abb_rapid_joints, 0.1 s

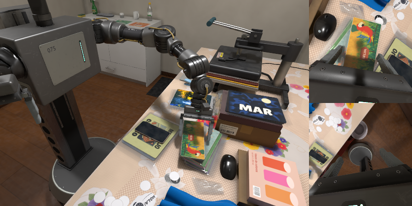R joints 161 54 -125 136 -81 44 -162, 330 -360 319, 0 0 -100, -58 -82 0, 110. L joints 92 11 -108 53 -47 26 -111, 705 57 72, 13 -49 -86, -96 -27 0, 105. Torso joints 626. Camera 790 -480 627, -36 71 -60, 89 46 0
T_ROB_R: MoveAbsJ [160.9,53.7,-125.3,136.4,-81.5,44.2,-161.6], vmax, fine, tool0;
T_ROB_R: g_MoveTo 110.0;
T_ROB_L: MoveAbsJ [91.9,10.6,-108.5,53.3,-47.2,26.0,-110.9], vmax, fine, tool0;
T_ROB_L: g_MoveTo 105.2;
Set_torso [626.1];

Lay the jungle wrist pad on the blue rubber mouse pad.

T_ROB_R: MoveAbsJ [161.0,53.6,-125.2,136.4,-81.5,44.4,-161.5], vmax, fine, tool0;
T_ROB_L: MoveAbsJ [91.2,20.6,-102.3,76.0,-48.7,11.6,-101.7], vmax, fine, tool0;
T_ROB_L: g_MoveTo 100.0;
